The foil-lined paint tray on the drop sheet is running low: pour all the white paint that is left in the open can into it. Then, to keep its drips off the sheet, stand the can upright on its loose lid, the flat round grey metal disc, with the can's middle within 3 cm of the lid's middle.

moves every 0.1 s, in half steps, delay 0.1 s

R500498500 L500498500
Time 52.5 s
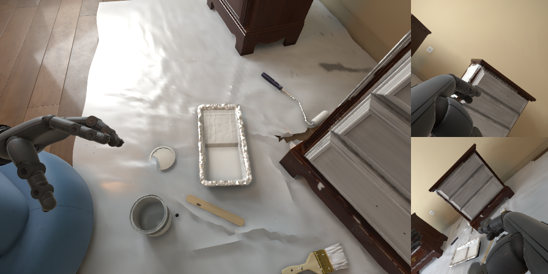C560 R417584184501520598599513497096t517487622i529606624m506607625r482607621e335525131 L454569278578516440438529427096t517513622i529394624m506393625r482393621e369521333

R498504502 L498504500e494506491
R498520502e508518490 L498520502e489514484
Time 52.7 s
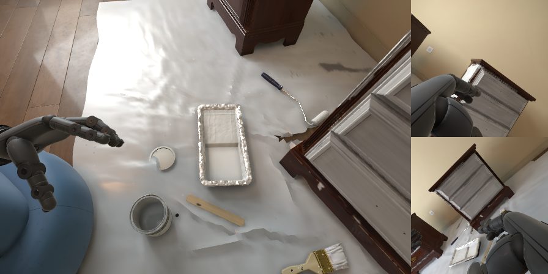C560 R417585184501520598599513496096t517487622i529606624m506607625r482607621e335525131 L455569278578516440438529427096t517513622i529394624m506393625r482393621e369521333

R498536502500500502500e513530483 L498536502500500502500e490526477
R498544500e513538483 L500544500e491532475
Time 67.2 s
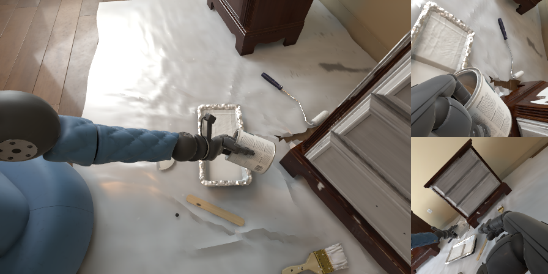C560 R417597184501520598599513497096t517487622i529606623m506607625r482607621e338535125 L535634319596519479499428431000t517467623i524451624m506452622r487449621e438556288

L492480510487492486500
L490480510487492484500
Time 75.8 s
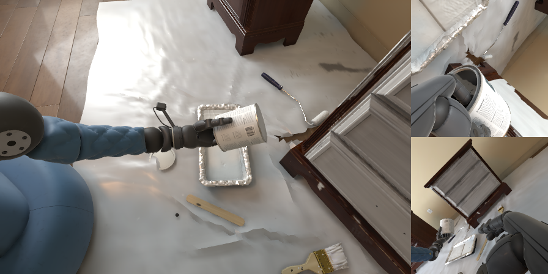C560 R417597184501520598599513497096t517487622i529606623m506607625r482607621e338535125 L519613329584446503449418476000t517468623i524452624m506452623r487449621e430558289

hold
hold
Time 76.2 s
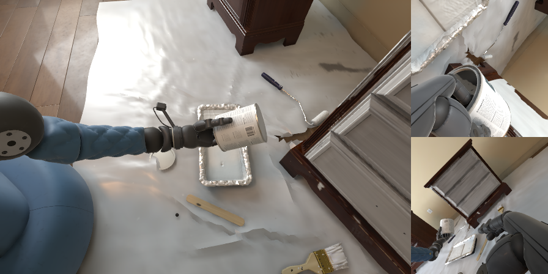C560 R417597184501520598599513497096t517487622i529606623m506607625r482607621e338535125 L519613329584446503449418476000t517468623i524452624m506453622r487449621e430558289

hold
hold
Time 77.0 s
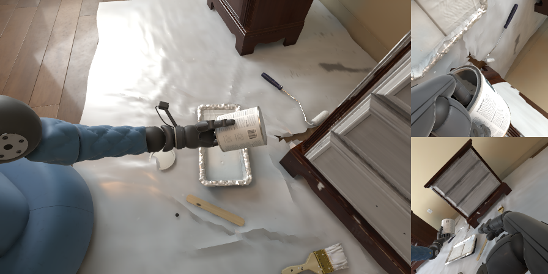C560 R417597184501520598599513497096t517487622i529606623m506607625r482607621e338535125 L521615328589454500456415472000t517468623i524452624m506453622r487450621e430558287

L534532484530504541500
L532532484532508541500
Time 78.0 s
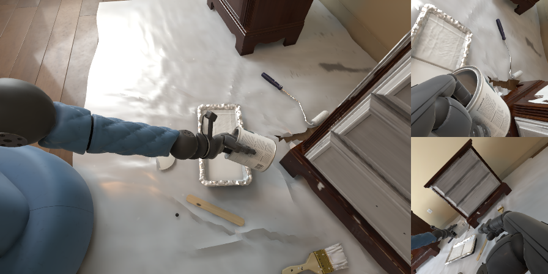C560 R417597184501520598599513497096t517487622i529606623m506607625r482607621e338535125 L536633318595523477500430428000t517468623i524452624m506453622r487450621e434557295

L496514480527518524500e516490530
L488516478534524528500e507492527
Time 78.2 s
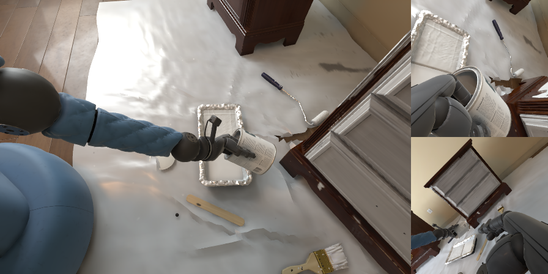C560 R417597184501520598599513496096t517487622i529606623m506607625r482607621e338535125 L536635316592531475501436423000t517467623i524452624m506453623r487449621e435556299

L468516481536526532500e488498525
L445514486536526532500e466502526
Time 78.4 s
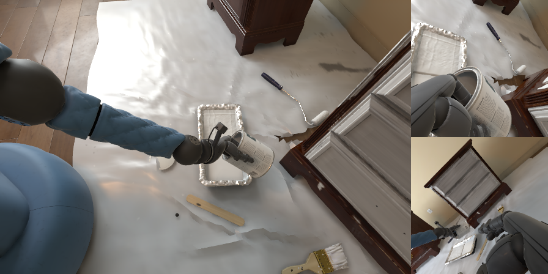C560 R417597184501520598599513497096t517487622i529606623m506607625r482607621e338535125 L535638314585544472500446416000t517467623i524452624m506453623r487449621e435555302

L419510492538524530500e445502532
L400510500538524530500e432502537
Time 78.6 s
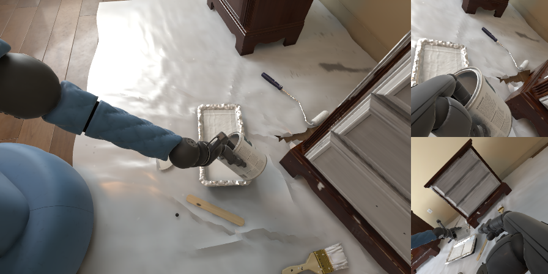C560 R417597184501520598599513497096t517487622i529606623m506607625r482607621e338535125 L529641312576558472498458409000t517467623i524452624m506453623r487449621e431555305

L388508508534522528500e425498536
L384506513531520525500e425492536
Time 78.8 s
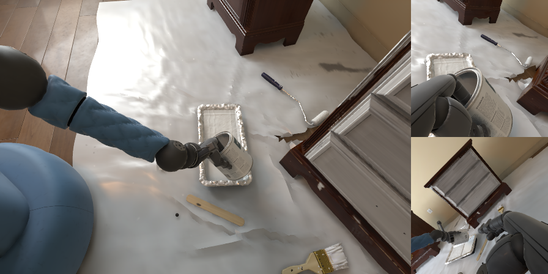C560 R417597184501520598599513497096t517487622i529606624m506607625r482607621e338536125 L517642312566570475494472404000t517467623i524452624m506453623r487449621e423556310

L383506517529520523500
L384508519527520524500
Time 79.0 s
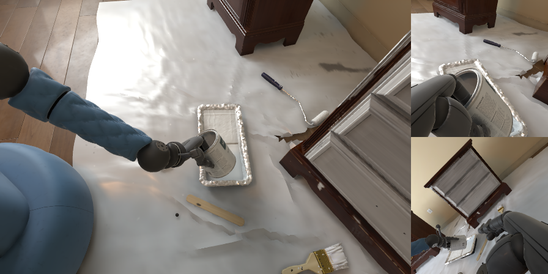C560 R417597184501520598599513496096t517487622i529606623m506607625r482607621e338535125 L504644314557579479489482402000t517467623i524452624m506453623r487449621e415555314

L384506523527520524500
L385508525527522524500
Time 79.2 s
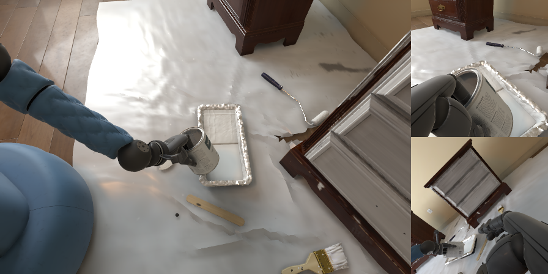C560 R417597184501520598599513496096t517487622i529606624m506607625r482607621e338536125 L491645316548586484482491402000t517467623i524452624m506453623r487449621e407553318

L387512525529526525500
L394516523529530527500
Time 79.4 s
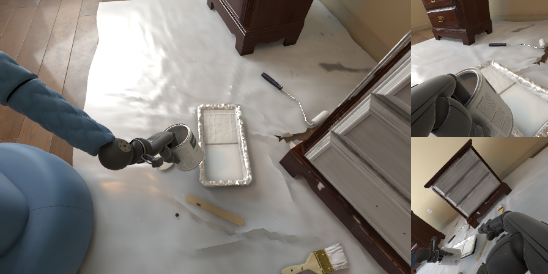C560 R417597184501520598599513497096t517487622i529606623m506607625r482607621e338536125 L478646319538592489475499403000t517467623i524452624m506453623r487449621e400550321

L412518520529532527500
L432518517527532524500
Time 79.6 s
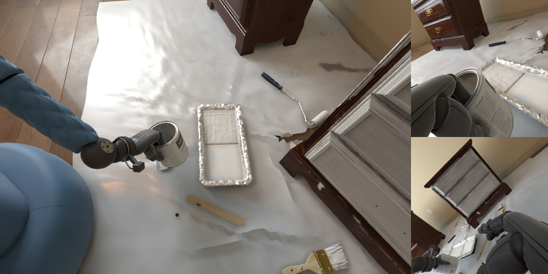C560 R417597184501520598599513497096t517487622i529606623m506607625r482607621e338536125 L466648322528596496463507407000t517467623i524452624m506453623r487449621e395548324

L457514510522530520500
L476510504517526517500
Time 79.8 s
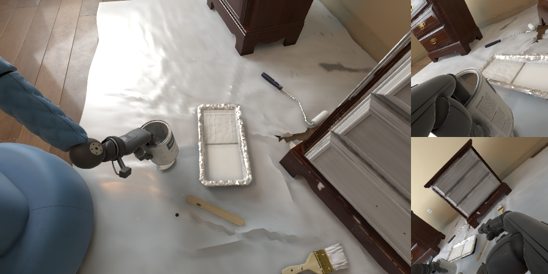C560 R417597184501520598599513497096t517487622i529606623m506607625r482607621e338536125 L457651324519598503451512413000t517467623i524452624m506453623r487449621e394547325

L492508501512520512500
L496506501507514507500
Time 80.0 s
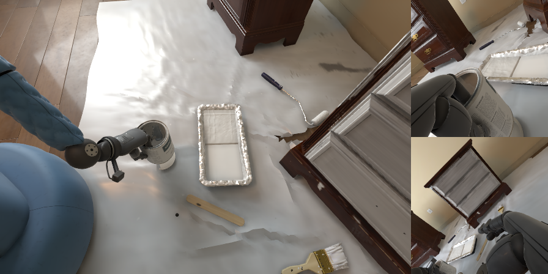C560 R417597184501520598599513497096t517487622i529606623m506607625r482607621e338536125 L454652325512599509442514420000t517467623i524452624m506453623r487449621e395546326

L500500500503506504500
hold
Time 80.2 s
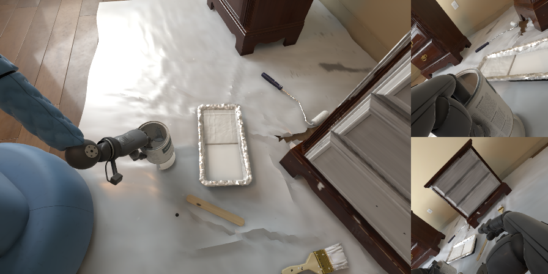C560 R417597184501520598599513497096t517487622i529606624m506607625r482607621e338536125 L454653325510599511437515424000t517467623i524452624m506453623r487449621e395547326

L500496500500500500500
hold
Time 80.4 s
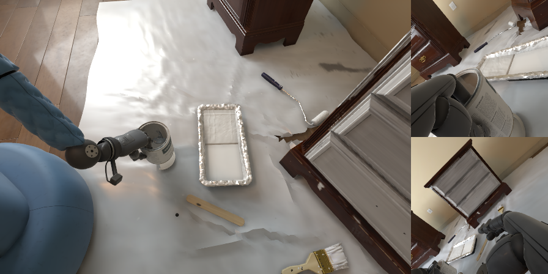C560 R417597184501520598599513497096t517487622i529606623m506607625r482607621e338536125 L454653325509599511436515424000t517467623i524452624m506453623r487449621e396546326

hold
hold
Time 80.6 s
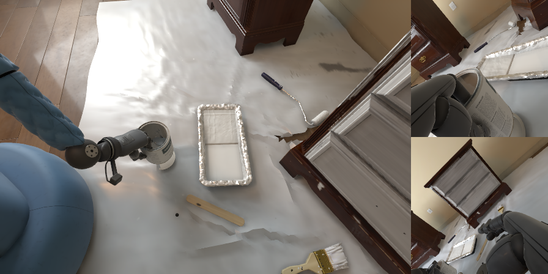C560 R417597184501520598599513497096t517487622i529606623m506607625r482607621e338536125 L454653325509599511436515424000t517467623i524452624m506453623r487449621e396546326

hold
hold
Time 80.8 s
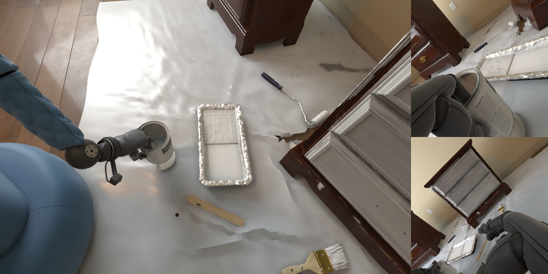C560 R417597184501520598599513497096t517487622i529606624m506607625r482607621e338536125 L454653325509599511436515424000t517467623i524452624m506453623r487449621e396546326

hold
hold
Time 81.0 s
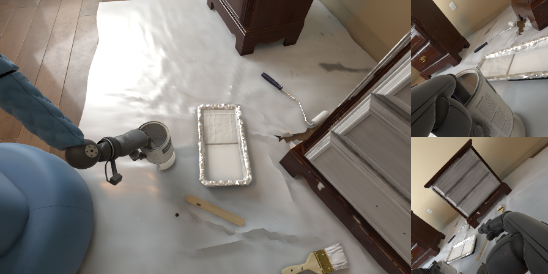C560 R417597184501520598599513497096t517487622i529606623m506607625r482607621e338536125 L454653325509599511436515424000t517467623i524452624m506453623r487449621e396546326

hold
hold
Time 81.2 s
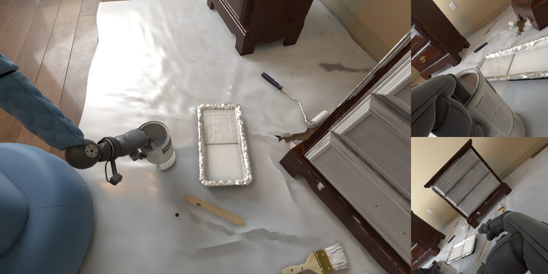C560 R417597184501520598599513497096t517487622i529606624m506607625r482607621e338536125 L454653325509599511436515424000t517467623i524452624m506453623r487449621e396546326

Lt503472488i498522488m500500499r500507497
hold
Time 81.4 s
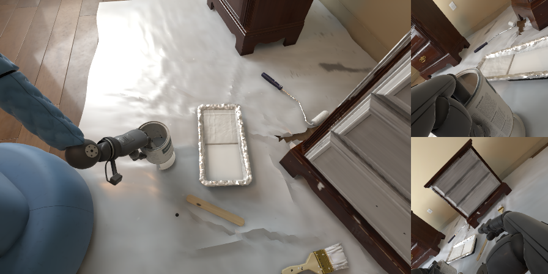C560 R417597184501520598599513497096t517487622i529606623m506607625r482607621e338536125 L454653325509599511436515424000t517467623i524452624m506453623r487449621e396546326

hold
hold
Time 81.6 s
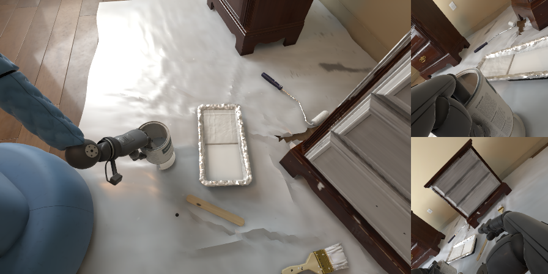C560 R417597184501520598599513497096t517487622i529606623m506607625r482607621e338536125 L454653325509599511436515424000t517467623i524452624m506452622r487449621e396546326

hold
hold
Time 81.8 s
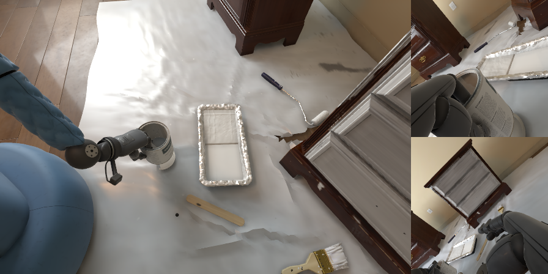C560 R417597184501520598599513497096t517487622i529606624m506607625r482607621e338536125 L454653325509599511436515424000t517467623i524452624m506452622r487449621e396546326

hold
hold
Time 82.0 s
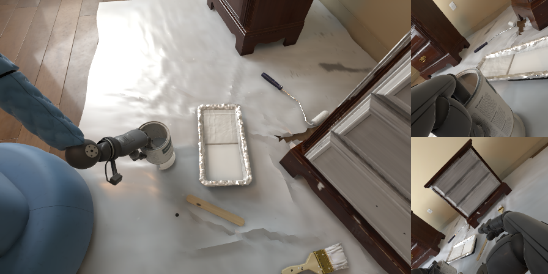C560 R417597184501520598599513497096t517487622i529606624m506607625r482607621e338536125 L454653325509599511436515424000t517467623i524452624m506452622r487449621e396546326

hold
hold
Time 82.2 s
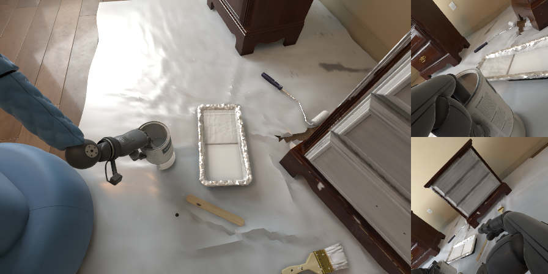C560 R417597184501520598599513497096t517487622i529606623m506607625r482607621e338536125 L454653325509599511436515424000t517467623i524452624m506452622r487449621e396546326

hold
L502510500
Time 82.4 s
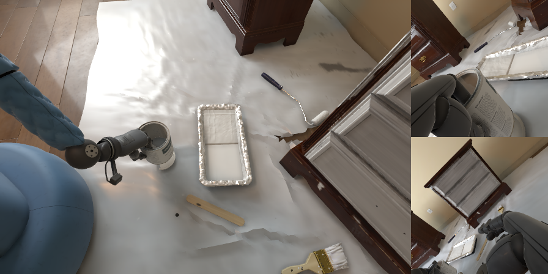C560 R417597184501520598599513497096t517487622i529606623m506607625r482607621e338536125 L454653325509599511436515424000t517467623i524452624m506452622r487449621e396546326

L504522501
L504534499502502500500m500500501r500508496
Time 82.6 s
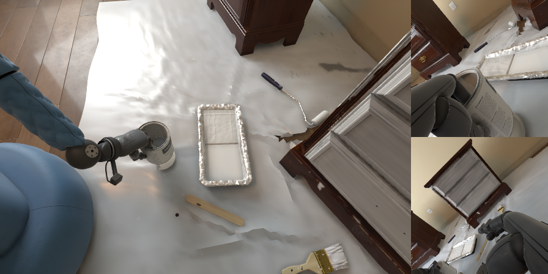C560 R417597184501520598599513497096t517487622i529606623m506607625r482607621e338536125 L454654325509599511436515424000t517467623i524452624m506452622r487449621e396547325

L502540500
L500540500
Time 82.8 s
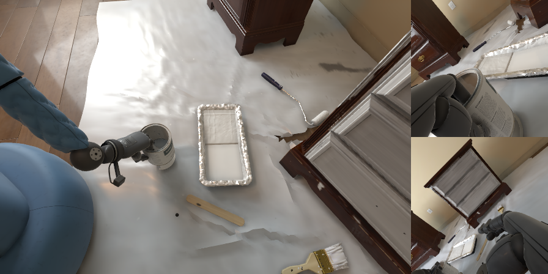C560 R417597184501520598599513497096t517487622i529606623m506607625r482607621e338536125 L455658325510599512436515425000t517467623i524452624m506452623r487449621e398549322

L500536500i498521489m500505497r500506497
L500528500
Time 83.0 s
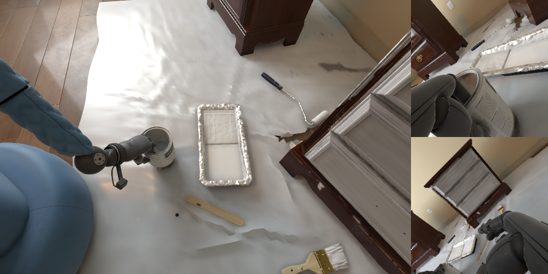C560 R417597184501520598599513497096t517487622i529606624m506607625r482607621e338536125 L455663325510599512436515425000t517467623i524452624m506452623r487449621e401552319

L500520500m500503498
L500512500
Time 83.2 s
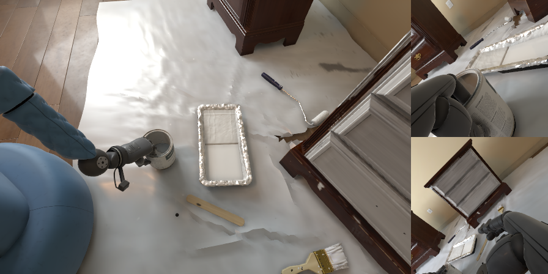C560 R417597184501520598599513497096t517487622i529606623m506607625r482607621e338536125 L455667325510599512436515425000t517467623i524452624m506453622r487449621e404553315

L500506500
L500502500
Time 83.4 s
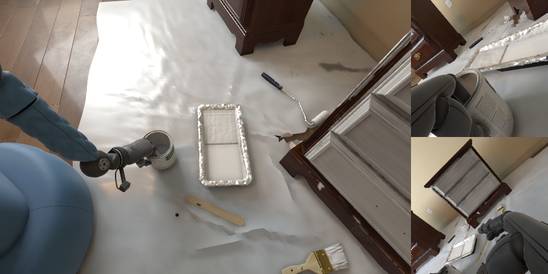C560 R417597184501520598599513497096t517487622i529606623m506607625r482607621e338535125 L455668325510599512436515425000t517467623i524452624m506453622r487449621e406554313

hold
hold
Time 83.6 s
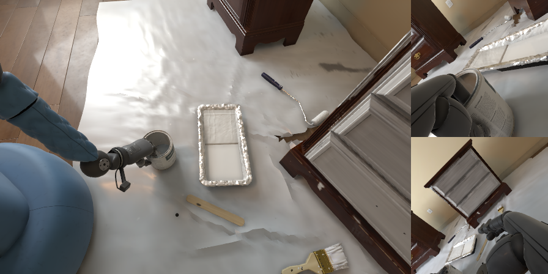C560 R417597184501520598599513496096t517487622i529606623m506607625r482607621e338535125 L455669325510599512436515425000t517467623i524452624m506453623r487449621e406554313

L500502500m500501499
hold
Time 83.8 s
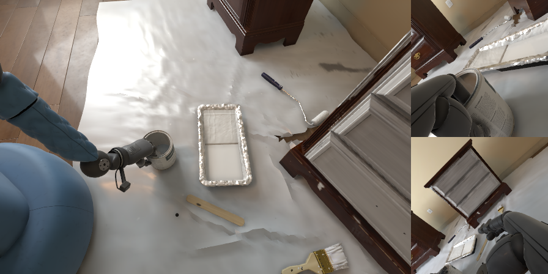C560 R417597184501520598599513497096t517487622i529606623m506607625r482607621e338536125 L455669325510599512436515425000t517467623i524452624m506453623r487449621e406554313

hold
Lt502478492i498518491
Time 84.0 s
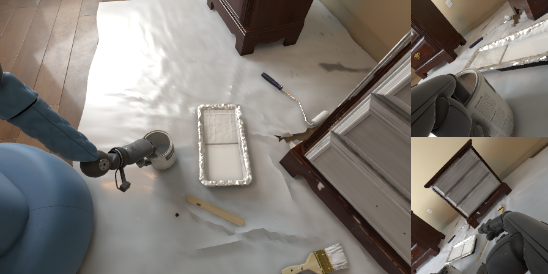C560 R417597184501520598599513497096t517487622i529606623m506607625r482607621e338536125 L455669325510599512436515425000t517467623i524452624m506452622r487449621e406554313

Lt501491498i499507497m500501500r500502499
Lt500501500i500499500m500499500r500499500
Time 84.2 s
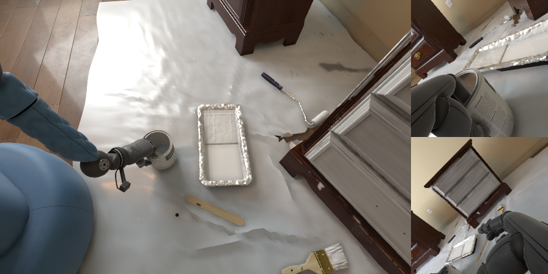C560 R417597184501520598599513497096t517487622i529606623m506607625r482607621e338536125 L455669325510599512436515425000t517467623i524451624m506452622r487449621e406554313

Lt500501500
Lt500501500i500498500m500498500r500498500
